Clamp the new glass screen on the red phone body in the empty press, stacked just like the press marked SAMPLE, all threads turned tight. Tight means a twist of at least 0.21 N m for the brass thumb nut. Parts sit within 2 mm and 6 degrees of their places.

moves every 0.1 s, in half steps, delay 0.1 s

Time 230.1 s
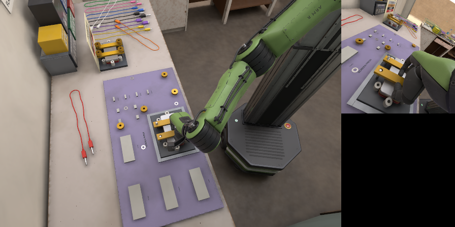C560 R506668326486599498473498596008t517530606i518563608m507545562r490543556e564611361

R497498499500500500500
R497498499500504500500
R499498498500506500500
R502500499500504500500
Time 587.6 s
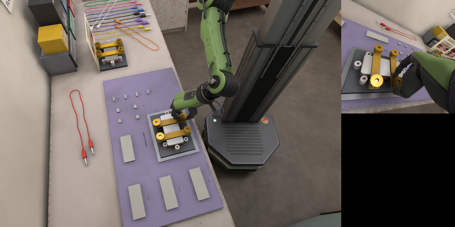C560 R514665342501600500402501520021t513528624i524565625m499562624r490544555e538596409

Rt501494500m505508500r500497506
Rt501499500i499503500r500498507
Rm504499500r500499505
Ri500499501m503499501
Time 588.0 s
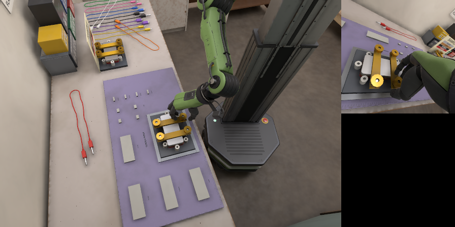C560 R514665342501600500402501520038t515521624i524573625m503573625r490540562e538596409

Rr500500502
Ri500499500
hold
hold
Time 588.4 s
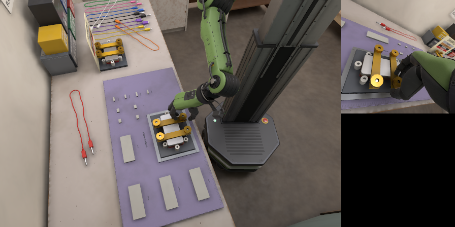C560 R514665342501600499402501520036t515521624i524573626m506572625r490540566e538596409

hold
R502498503500480500500
R502494506502460499500
R500494507500448500500
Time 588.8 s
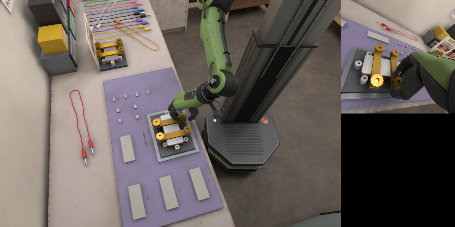C560 R514665342501600500401501516036t515521624i524572625m506572626r490540566e537595410

R499496503499446498500
R500498500500446500500
R502498499500446500500
R503502501500446500500
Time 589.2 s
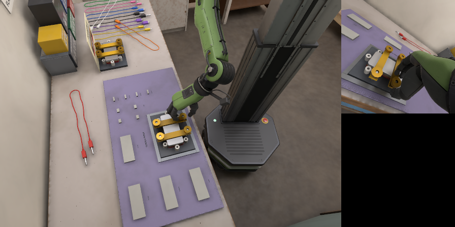C560 R514664343501600501402501478036t515521624i524572625m506572626r490540566e531588417

R503504501500448500500
R501506502500448500500
R500504500497450499500
R500502500497468499500
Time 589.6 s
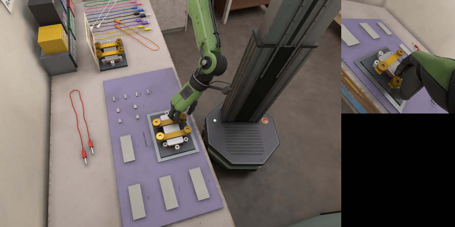C560 R515665343501600501418501443036t515521624i524572625m506572626r490540566e526580421

hold
hold
hold
hold
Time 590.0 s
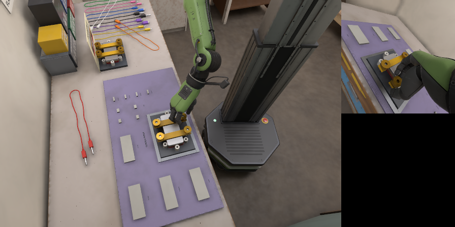C560 R515665343501600500427501432036t515521624i524572625m506572626r490540566e523577422

Rt500503500i500497500m500495500
Rt500504500i500496500
R500500500i500496500m500495500
Rt500503500i500496500m500494499
Rt500503500i500496500m500495500
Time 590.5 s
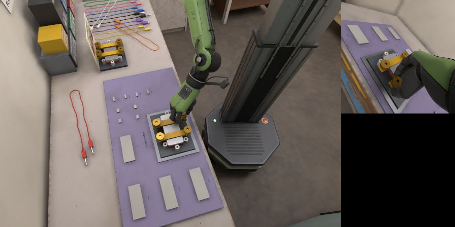C560 R514665343501600500427501432028t515525624i524569625m506567626r490540566e523577422

Rt500503500i500496500m500499500
Rt500503500i500496500
Rt500504500i500496500
Rt499500500i500499500m500498499
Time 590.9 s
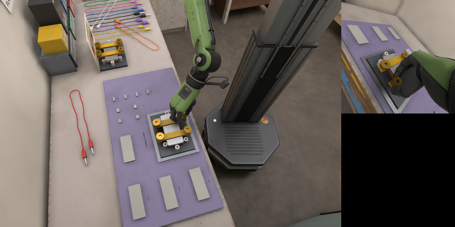C560 R514665343501600500427501432022t515528624i524564625m506566626r490540566e523577422

Rt501515495i499493497m500490496r500500499
Rt503531487i497485494m499483492r500500497
Rt505540480i497479492m499478490
Ri497480492m499479490r500500497
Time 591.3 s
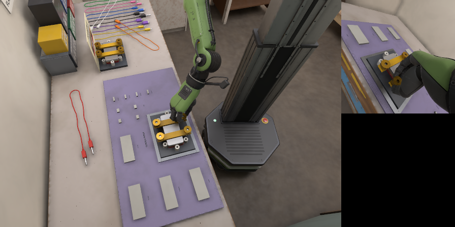C560 R514665343501600500427501432018t515530623i523563625m506564625r490540564e523577422

Ri497480492m500479490r500500497
Rt503533486i497484494m500482492
Rt502528489i497487495m499484493r500500497
Rt503530487i497486495m496483493r500501497
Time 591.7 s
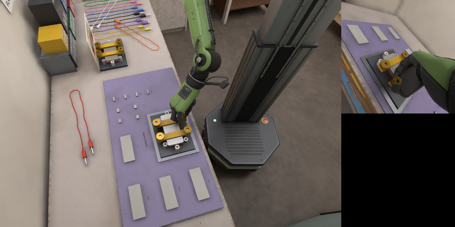C560 R514665343501600500427501432018t516530624i525562625m509564625r490540561e523577422

Rt503532485i497485494m497482492
R501500502500510500500t504534485i497483494r500501498
R500500500502534499500t504534484m500482491r500501498
R501500497502556499500t503528489i497486495m501486494
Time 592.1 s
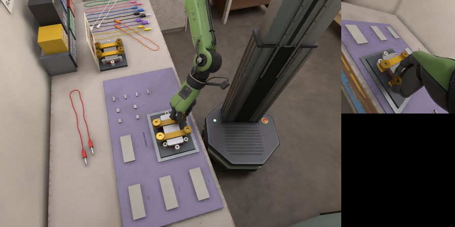C560 R514665343501600500423501436016t516531624i525562625m504562625r490541558e524577422

R501500497502566499500t504532486i496484494m501485493r500501499
R499500498502568499500t508536483i496483493m501482492r500501499
R497500499500568500500t511539480i496481492m500479489
R498500501501568502500t515539480i496483492
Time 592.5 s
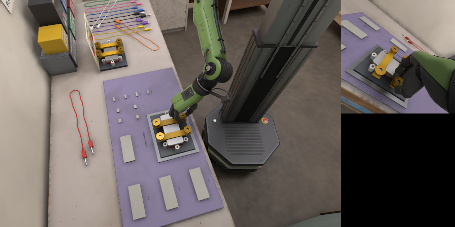C560 R515665342502600500403502476015t507531623i524560624m505564625r490543556e531587418

R498500504501568502500t517539480i496484493m502478489
R499500503502558503500i496484493m506480490
R501498504501534502500t520539480
R502498499500512500500t520539480i496481492
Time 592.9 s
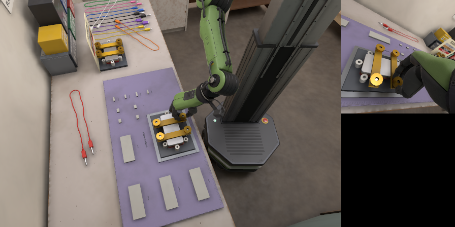C560 R514665343501600500402501519015t506532623i524561625m508563625r490543556e537595410

hold
R501500494
Rt519540479i496479491
hold
